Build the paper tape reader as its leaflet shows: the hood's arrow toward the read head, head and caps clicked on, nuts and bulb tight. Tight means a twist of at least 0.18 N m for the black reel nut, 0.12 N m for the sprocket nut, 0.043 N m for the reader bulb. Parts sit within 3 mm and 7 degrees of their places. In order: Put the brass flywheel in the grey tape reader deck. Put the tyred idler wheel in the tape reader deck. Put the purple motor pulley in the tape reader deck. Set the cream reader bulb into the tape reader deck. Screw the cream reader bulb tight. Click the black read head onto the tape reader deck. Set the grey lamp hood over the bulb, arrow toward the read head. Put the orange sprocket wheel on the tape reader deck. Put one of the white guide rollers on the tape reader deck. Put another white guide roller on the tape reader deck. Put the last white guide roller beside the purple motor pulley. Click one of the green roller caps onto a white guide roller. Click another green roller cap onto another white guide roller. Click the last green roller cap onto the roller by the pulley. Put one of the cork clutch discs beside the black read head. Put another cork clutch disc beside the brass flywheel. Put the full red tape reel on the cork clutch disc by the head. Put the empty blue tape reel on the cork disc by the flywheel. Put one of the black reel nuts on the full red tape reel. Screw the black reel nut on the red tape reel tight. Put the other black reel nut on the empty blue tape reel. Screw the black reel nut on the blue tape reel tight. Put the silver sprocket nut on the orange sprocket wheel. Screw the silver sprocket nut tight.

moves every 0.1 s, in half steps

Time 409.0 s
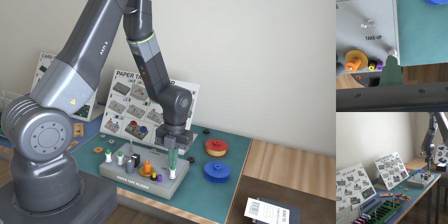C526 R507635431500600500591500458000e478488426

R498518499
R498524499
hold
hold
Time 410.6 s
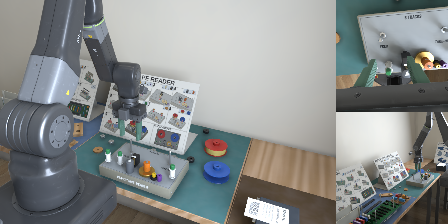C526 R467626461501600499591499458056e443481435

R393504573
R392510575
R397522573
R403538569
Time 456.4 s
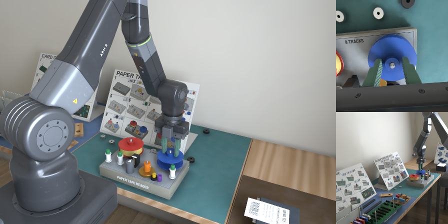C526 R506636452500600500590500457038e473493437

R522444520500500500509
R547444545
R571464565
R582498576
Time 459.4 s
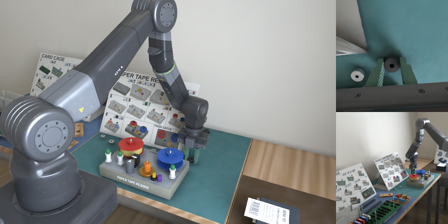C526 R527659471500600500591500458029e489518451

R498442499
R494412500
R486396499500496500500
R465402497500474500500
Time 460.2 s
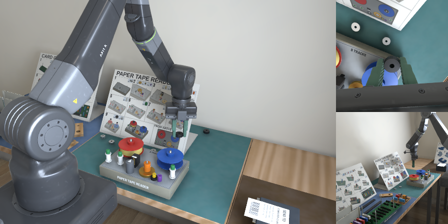C526 R512629471500600500599500515029e472495440

R445486497502410501500
R446492496500410500500
R448494496500412500500
R449496497500412500500
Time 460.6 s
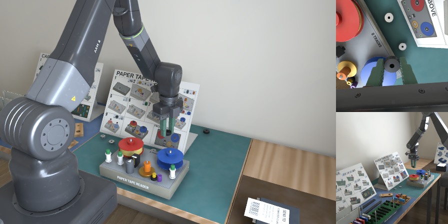C526 R501628470500600500568499573029e465490439

R452498496499410502500
R452498496500410500500
R449500497500410500500
R448500496500410500500
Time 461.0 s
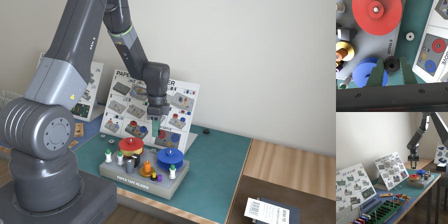C526 R491628470500600500508500600029e459488440

R448500496500412500500
R446498496502412501500
R442500494501410503500
R438504494499412502500
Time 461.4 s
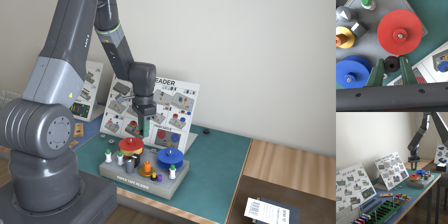C526 R479628469500600500445500583029e452486440

R435506496500420500500
R446506496500444500500
R461508495500468500500
R479508498502486501500
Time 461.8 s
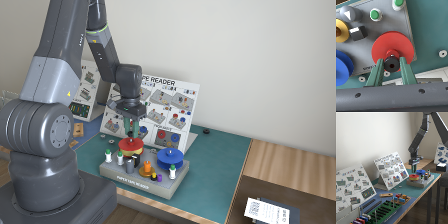C526 R468630469500600500418500558029e445486442

R492506499
hold
R501500498500500500500
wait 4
R501500496
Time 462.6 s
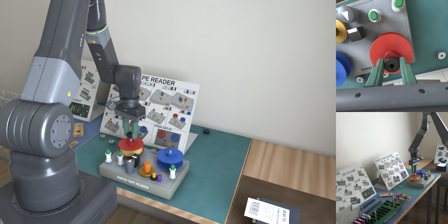C526 R468631469500600500418500557029e445487442

hold
hold
hold
R500500500
R500504500
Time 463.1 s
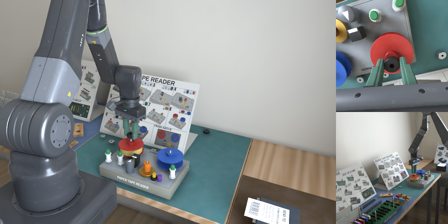C526 R468631469500600500418500557029e445487443

R499506497
R499508497
R499508497
R501508498
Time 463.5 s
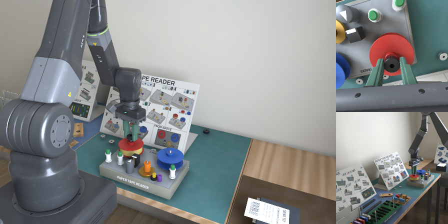C526 R468633469500600500418500557029e445488444

R501506498
hold
hold
R498500499500548500500
R498502499500596500500
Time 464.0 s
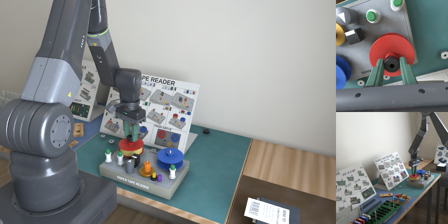C526 R468634469500600500426500568029e446488445

R500502500500616500500
R501502498500620500500
R501502498500620500500
R501502498500620500500
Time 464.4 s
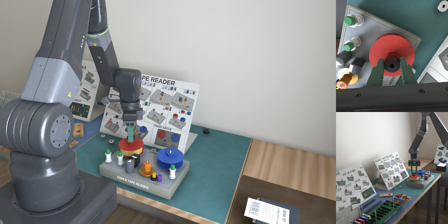C526 R468634469500600500504500600029e446488445

R499502497500618500500
R499502497500618500500
R499502497500620500500
R499502497500620500500
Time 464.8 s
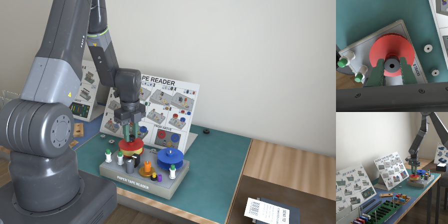C526 R468634469500600500579500562029e445488445

R499502497500620500500
R499502497500620500500
R499502497499620502500
R499502497499618502500
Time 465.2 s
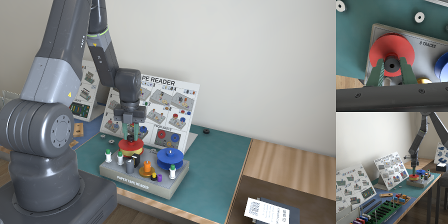C526 R468634469500600500598500479029e446489445

R499502497500618500500
R499502497500620500500
R499502497500620500500
R499502497500620500500
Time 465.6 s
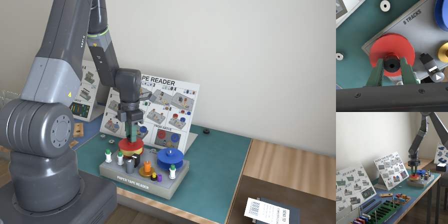C526 R469634469500600500556500417029e446489445

R499502497500620500500
R499502497500620500500
R499502497500618500500
R498502499500618500500
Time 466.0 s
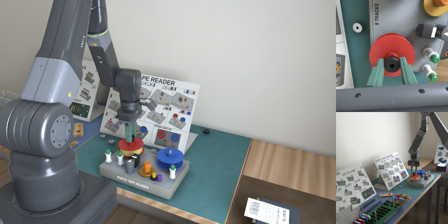C526 R469634469500600500462500407029e446489445

R498502499500620500500
R498502499500620500500
R498502499500620500500
R498502499500612500510
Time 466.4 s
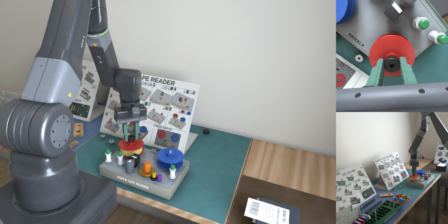C526 R468634469500600500409500460029e446489445

R498502499500570500500
R498502499500526500500
hold
R501498498500494500500
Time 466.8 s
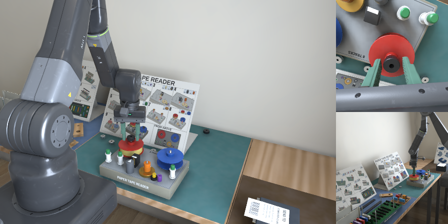C526 R468634469500600500400500501039e445489445

R501498498500452500500
R501498498500408500500
R499500497500386500500
R499500497502382501500
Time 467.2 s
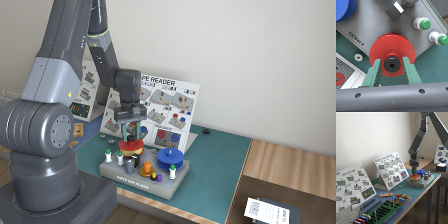C526 R468634469500600500415500447039e446489445

R499498497500382500500
R501498498500382500500
R498498499500382500500
R501500498500382500500
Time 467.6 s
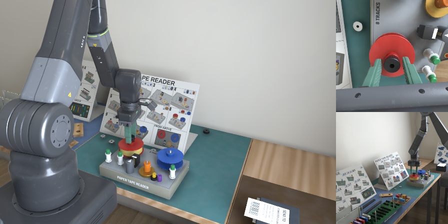C526 R468634469500600500475500403039e445489445

R499500497500382500500
R501498498500382500500
R501498498500382500500
R501498498500382500500
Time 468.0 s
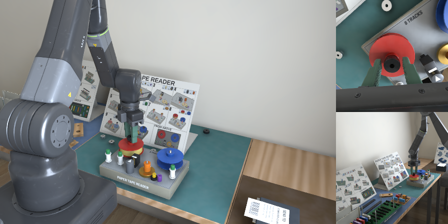C526 R469634469500600500567500426039e446489445

R498500499500382500500
R498500499500382500500
R499498497500382500500
R499498497500382500500
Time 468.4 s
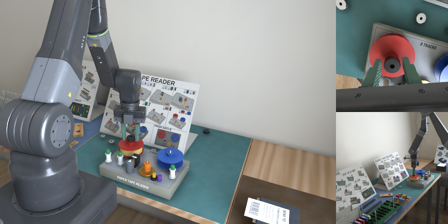C526 R468634469500600500600500493039e446489445

R499498497500382500500
R501500498500382500500
R501500498500382500500
R501500498500382500500
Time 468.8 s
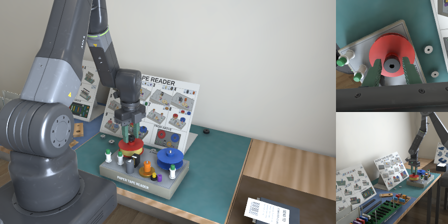C526 R468634469500600500561500579039e446489445

R499498497500382500500
R499498497500382500500
R498498499502382501500
R500498500502382501500
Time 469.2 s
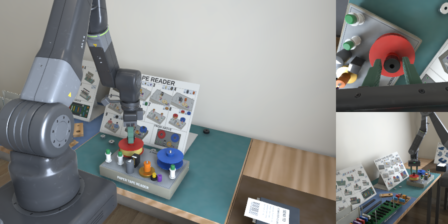C526 R468634469500600500478500598039e446489445

R501498498500382500500
R499500497500388500461
R499500497500418500500
R501498498500454500500
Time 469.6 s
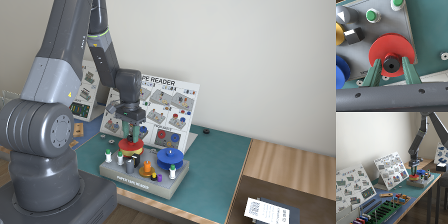C526 R468634469500600500417500555030e446489445

R499498497502480501500
hold
hold
hold
hold
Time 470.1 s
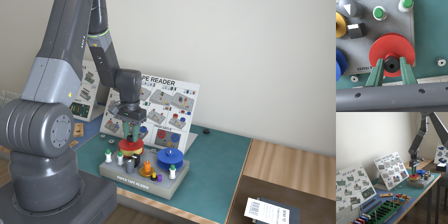C526 R468634469500600500412500548029e446489445

R498498499500546500500
R498498499500592500500
R498498499500612500500
R501498498500614500500
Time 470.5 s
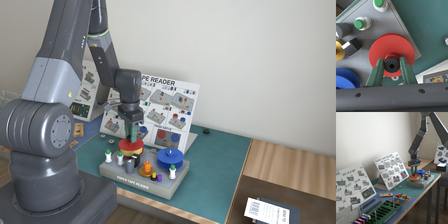C526 R468634469500600500449500586029e446489445

R501498498500612500500
R499498497500610500500
R499498497500612500500
R499498497500612500500
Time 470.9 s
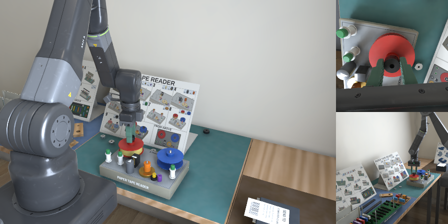C526 R468634469500600500529500596029e446489445

R499498497500612500500
R499498497500612500500
R499498497500612500500
R499498497500612500500
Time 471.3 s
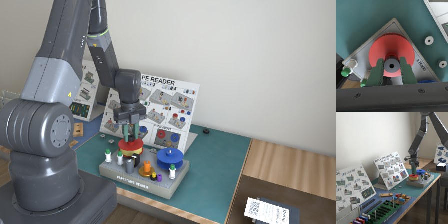C526 R468634469500600500590500544029e446489445

R499498497500612500500
R499498497500612500500
R499498497500612500500
R499498497499612502500
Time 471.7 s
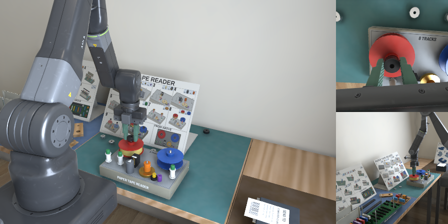C526 R468634469500600500593500463029e446489445

R499498497499612502500
R499498497500612500500
R499498497500612500500
R499498497500612500500
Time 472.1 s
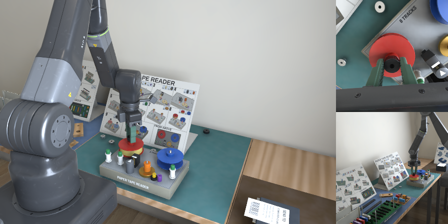C526 R468634469500600500545500411029e446489445

R499498497500612500500
R499498497500612500500
R499498497500612500500
R498498499500612500500
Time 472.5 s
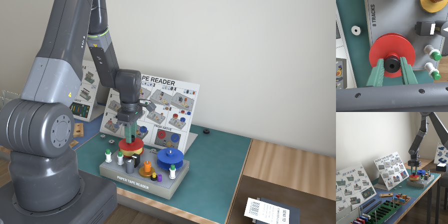C526 R468634469500600500455500411029e446489445

R498498499500612500500
R498498499500612500500
R498498499500612500500
R499498497500604500510
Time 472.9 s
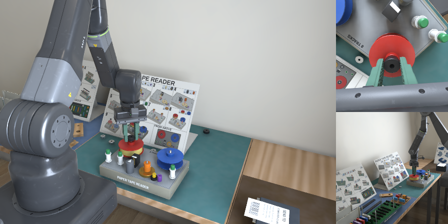C526 R468634469500600500404500473029e446489445

R499498497500566500500
hold
hold
R500500500
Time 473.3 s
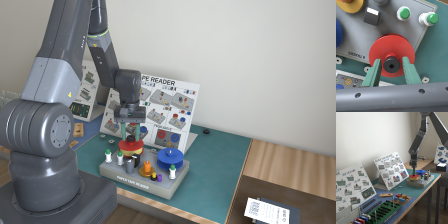C526 R468634469500600500400500501039e446489445

R500500500
R500500500500492500500
R499498497500452500500
R499498497500408500500
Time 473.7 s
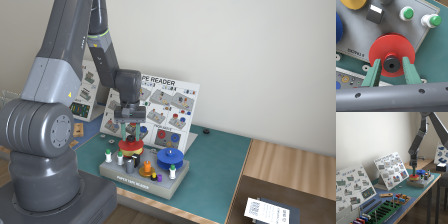C526 R468635469500600500401500487039e446489446

R499498497502386501500
R501498498502382501500
R501498498500382500500
R501500498500382500500
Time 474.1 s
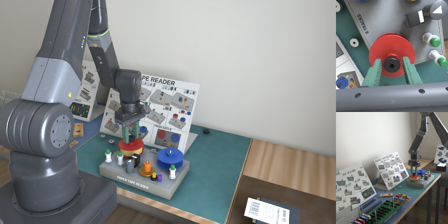C526 R468634469500600500445500416039e446489445

R498500499500382500500
R499498497500382500500
R499498497500382500500
R501498498500382500500
